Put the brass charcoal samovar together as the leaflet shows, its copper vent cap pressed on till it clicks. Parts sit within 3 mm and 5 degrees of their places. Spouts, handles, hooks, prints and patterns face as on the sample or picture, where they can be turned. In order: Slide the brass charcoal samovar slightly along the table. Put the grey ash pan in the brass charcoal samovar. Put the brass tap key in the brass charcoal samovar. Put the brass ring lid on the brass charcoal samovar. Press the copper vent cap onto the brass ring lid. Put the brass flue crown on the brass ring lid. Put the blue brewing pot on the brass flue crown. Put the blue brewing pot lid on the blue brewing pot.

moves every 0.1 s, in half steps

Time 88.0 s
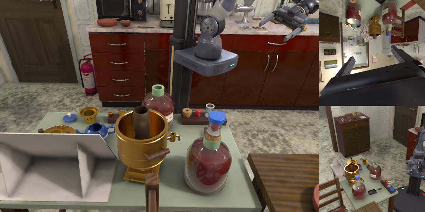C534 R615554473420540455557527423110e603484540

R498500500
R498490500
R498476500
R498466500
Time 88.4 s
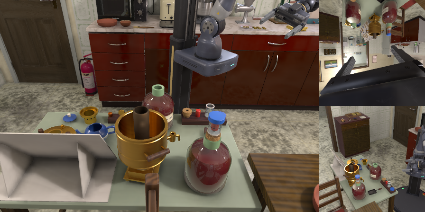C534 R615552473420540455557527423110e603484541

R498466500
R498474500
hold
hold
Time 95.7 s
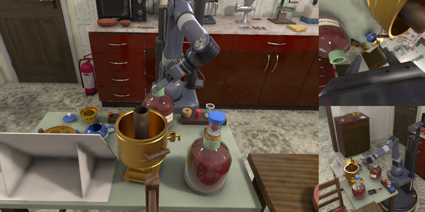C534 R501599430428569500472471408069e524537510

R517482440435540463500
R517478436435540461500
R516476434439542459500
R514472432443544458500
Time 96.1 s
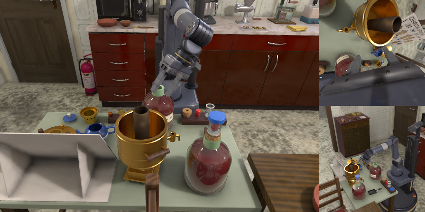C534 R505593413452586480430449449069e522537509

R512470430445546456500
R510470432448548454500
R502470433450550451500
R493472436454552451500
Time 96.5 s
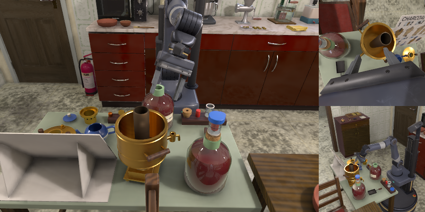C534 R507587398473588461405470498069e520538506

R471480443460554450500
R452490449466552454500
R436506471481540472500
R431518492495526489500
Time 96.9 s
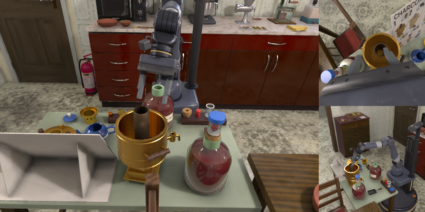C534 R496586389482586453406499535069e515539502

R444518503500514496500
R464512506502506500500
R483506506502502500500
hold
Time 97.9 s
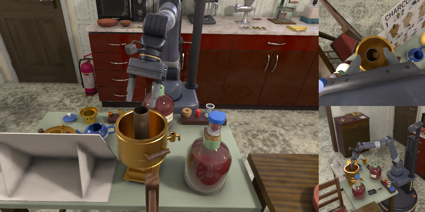C534 R490589389481587454408500539069e513540500

hold
hold
R498508500
R498520500
R500536496
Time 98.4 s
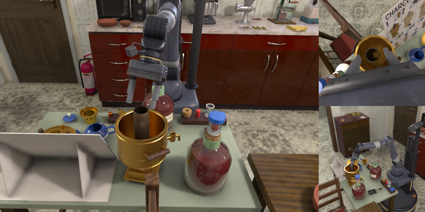C534 R490590389481587454408500539069e513540500

R499546494
R497548492
R495542495
R498532496
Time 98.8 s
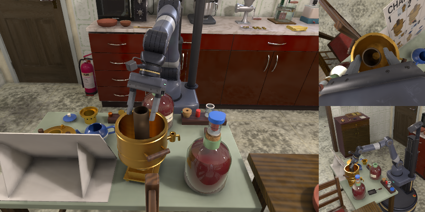C534 R489601388480587454408500539069e512541498

R498520498
R500510500
hold
hold
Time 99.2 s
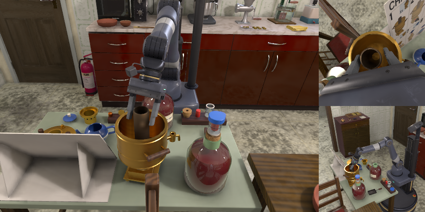C534 R489604387480587454408500539069e512541497

R498498502500500500460
R498498502500500500460
R500498502498500500460
R500498502498500500460
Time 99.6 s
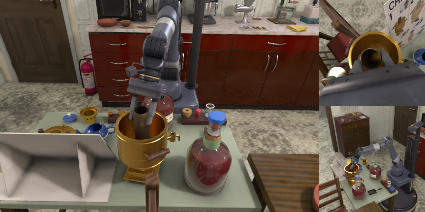C534 R489604387480586454408500539050e512541498

R500498500500500500460
R498498502500500500490
R498498502500500500490
R498498502500500500490
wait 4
R498488502
R498480500
R498474498500492502500
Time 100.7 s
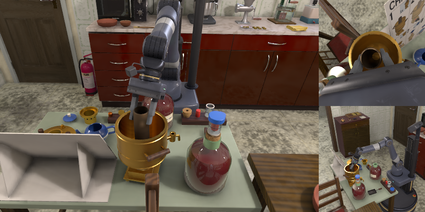C534 R489604387481587455408500539049e512541498

R496470496498484502500
R493470495498474502500
R493472491496466502500
R493474491496464502500
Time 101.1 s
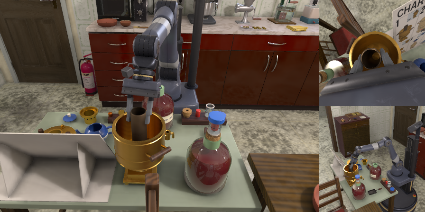C534 R488603385492587452402500518049e510542497

R495476493496464502500
R497480494498464502500
R496484496498470502500
R498492498498480500500
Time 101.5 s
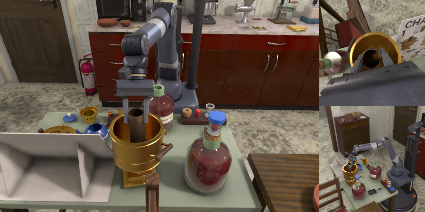C534 R487602383503587451400501495050e507543495

R498500500498488500500
R500508500
R500514502
hold
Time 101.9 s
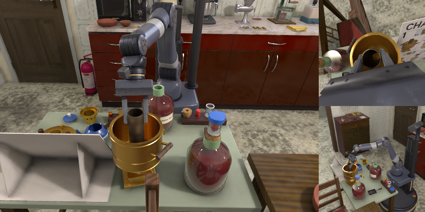C534 R486602383505586450400501492050e506543494

hold
R500506502
R500496502
R500486502502498502500
R500478502500494502500
R500478504500490502500
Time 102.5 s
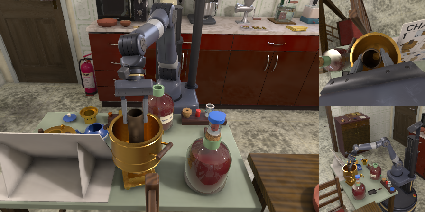C534 R486602383506587451401501489050e506544494

R503478506498488502500
R503484506498490500500
R501490506498492500500
R499498506
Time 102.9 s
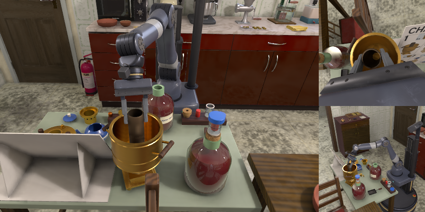C534 R487601383509587451401501483050e505544493

R499504506
hold
R499506506
R499506506500498502500
hold
R499506506500498502516
hold
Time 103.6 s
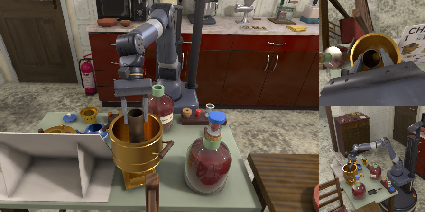C534 R487601383509586451401501483051e505544493

hold
hold
hold
hold
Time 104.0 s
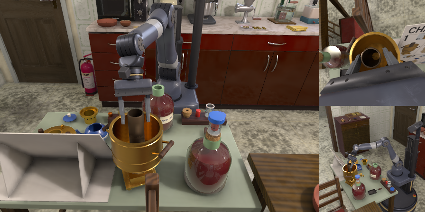C534 R487602383509586451402500482066e505544494

hold
hold
R500486502
R500468504
R501446510
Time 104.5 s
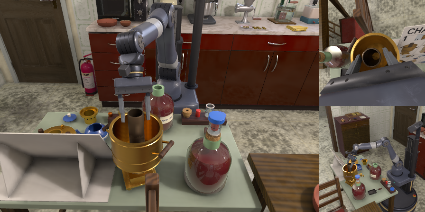C534 R487599384509587451402500482066e505544494

R506436519500502500500
R519452546502504500500
R537476574506506501500
R550504585506508501500
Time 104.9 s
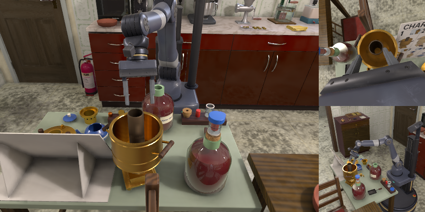C534 R489590391508587452401500484066e509539503

R558524582506508499500
R561540575508508499500
R564550567508508501469
R569558560508508501500
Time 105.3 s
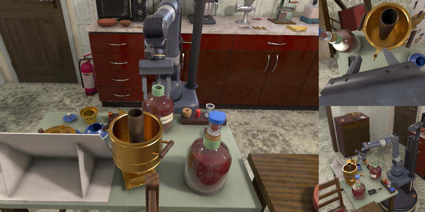C534 R504597410504590456400500491065e515534519

R569562554508508499500
R568564550508508499500
R570566546508508499500
R572568544506508499500
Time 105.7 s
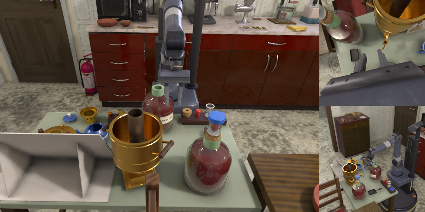C534 R519612422501592461400500498035e518533526

R570566544506508499500
R570568544508508499500
R570568544508508499500
R570570544508508497500
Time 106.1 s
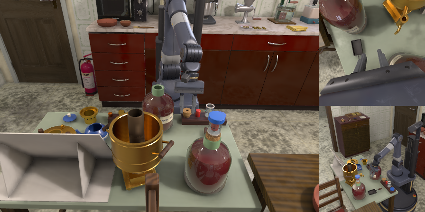C534 R534627432498594466400499504035e520533526

R570568544506508497500
R569566542506508497500
R569564542508508497500
R565562539508508499500
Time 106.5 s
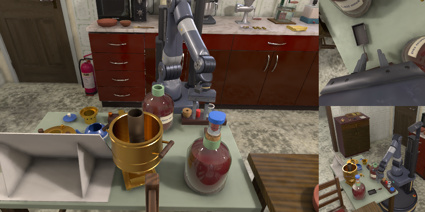C534 R550642442497596471401500511035e525534521

R557556536506506499500
R539540526504504498500
R524524517
R511510509502502498500
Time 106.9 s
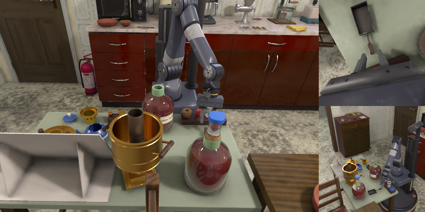C534 R559652448496596474401499514035e530536515

hold
R500498500
hold
R498502500
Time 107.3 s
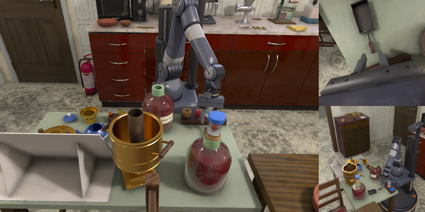C534 R560652448496597475401500515035e530536515

R498510498
R496520496
R495534495
R497544494
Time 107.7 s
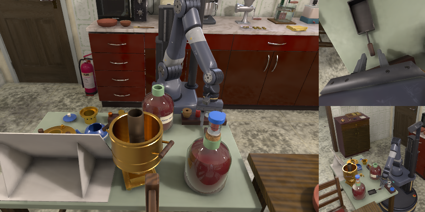C534 R559658447496597475401500515035e532537512

R498540496
R498526498
R498512500
hold
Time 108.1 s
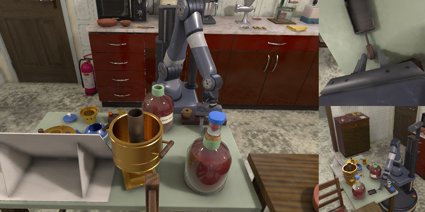C534 R559663447496597475401500515035e535539507

hold
R500500500500500500466
hold
hold
hold
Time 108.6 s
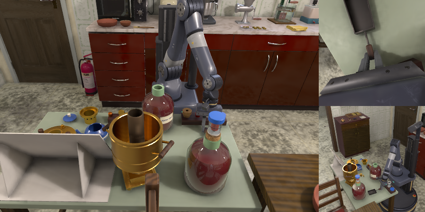C534 R559663447496597475401500515016e535539506

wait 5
R498498500
hold
R498498498
hold
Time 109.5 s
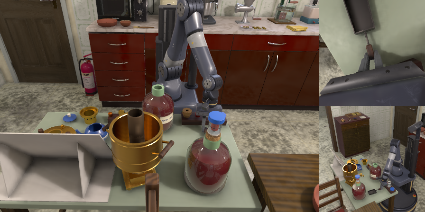C534 R559663447496597475401500515016e535539506

hold
hold
R496486502
R492470503
R478452503498498500500
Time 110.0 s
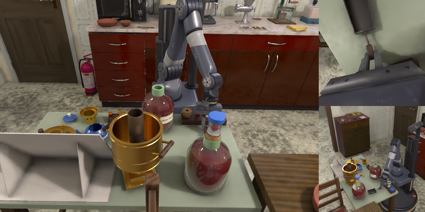C534 R558660447496597475401500515016e533538509

R460438503498494500500
R442428505498492500500
R432426506500494500500
R430424506500494502500
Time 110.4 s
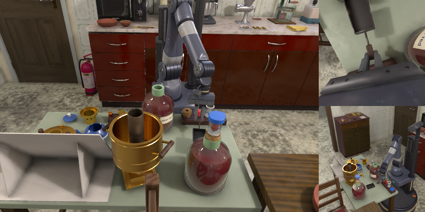C534 R547645447498597475400501510016e524534522

R428422506498492502500
R426422507498492502500
R427424509500492502500
R430426506500492502500
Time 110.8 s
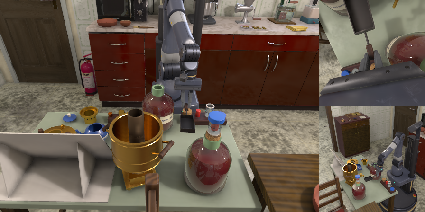C534 R532629449499597475400500504016e518533537

R428424506498492500500
R428424506498492500500
R428424506500492502500
R426426507500492502500
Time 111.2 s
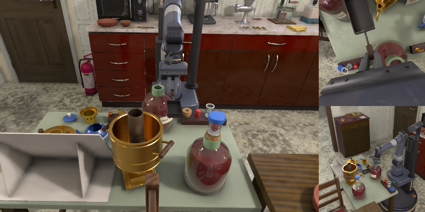C534 R516612450501597474400500497016e519533547

R425430509500492502500
R419438514500490502500
R414448518498488502500
R410470527498486502500
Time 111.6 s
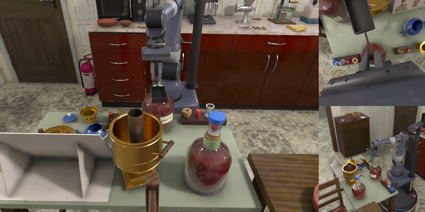C534 R498598452503597474401500489016e522534548

R409492535500486502500
R418524542500486500500
R428552543498486500500
R438572539498486502500
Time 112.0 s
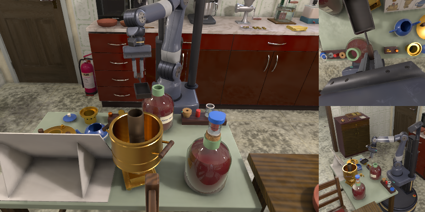C534 R480602460507596474403500478016e524533545

R447582532500486502500
R453588514500488500500
R457592495500490500500
R468588468500494502500
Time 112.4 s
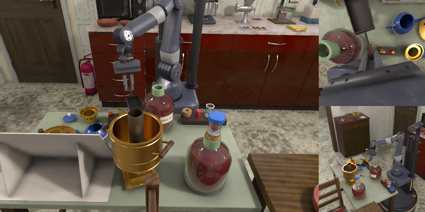C534 R469622464509596475405500469016e518533535

R480578446500496502500
R490570431
R495562422
R499556426500500500500
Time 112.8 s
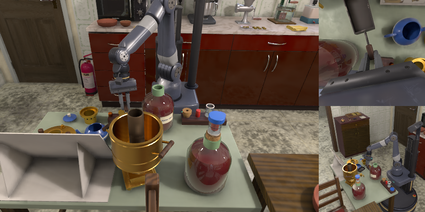C534 R467636452508597476406500467016e506535520

R502548435
R505532453
R506518469
R504506485
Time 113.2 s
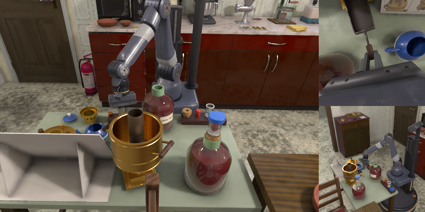C534 R467646439508597476406500467016e500538509

hold
R500498500
R500498500
R500500500
R500508500
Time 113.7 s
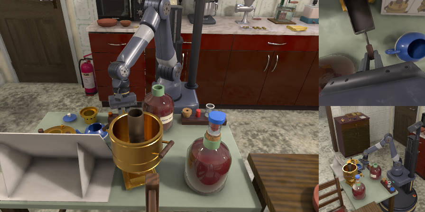C534 R468647438508597476406500467016e500539509

R502520502
R502530502
R502534500
R502532498
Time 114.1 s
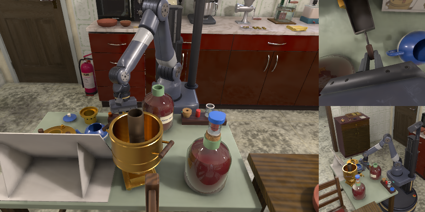C534 R468653438508597476406500467016e498540506

R504530498
R505518491
R504504485
R506498479
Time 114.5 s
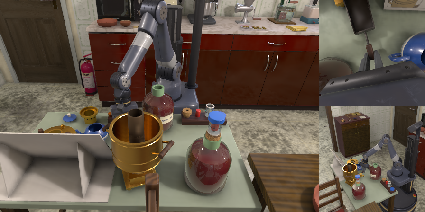C534 R469657436508597476406500467016e497542502

R509498475498500498500
R509498475
R508498479
R505498489498500500500
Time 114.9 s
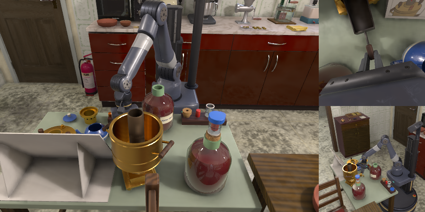C534 R471657431509597476406500467016e497543499

hold
hold
hold
R503498490
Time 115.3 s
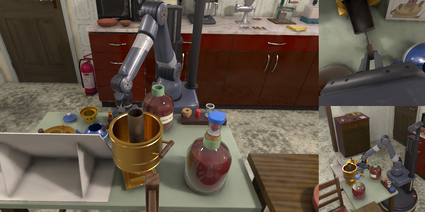C534 R471657430509597475406500467016e497543499

R507498477
R512498464
R515498454
R516498450
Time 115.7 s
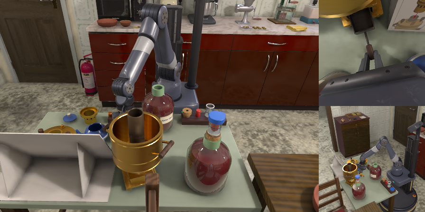C534 R474657422508597476406500467016e497545495

R515498452
R514498462
R511498471
R508500479
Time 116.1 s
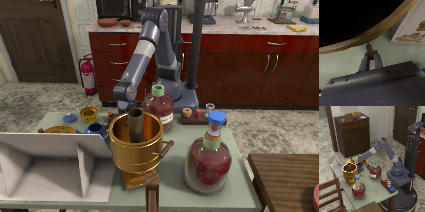C534 R477658414508597476406500467016e498548490

R504502483
R503502492
hold
hold
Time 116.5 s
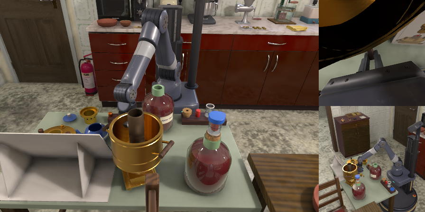C534 R477658413509597476406500467016e498548489

R501500494500500500515
hold
hold
hold
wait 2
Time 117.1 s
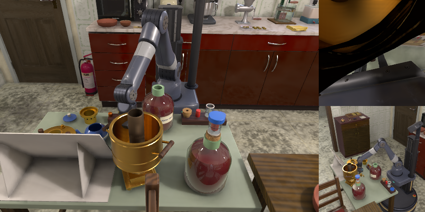C534 R477658412509597476406500467031e498549488

hold
hold
R500498502
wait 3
R497490510
R494480521
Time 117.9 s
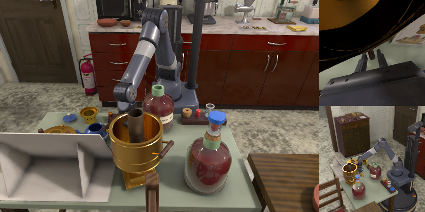C534 R477657414509597476406500467031e498548489

R490472535498502500500
R486464550498504500500
R479464565500508500500
R475468577500512500514
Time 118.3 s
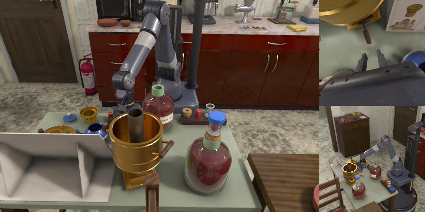C534 R473650425507596475404500472031e499543499

R472472586498514500500
R472478588498514498500
R471484592498514498500
R470490590498514500500
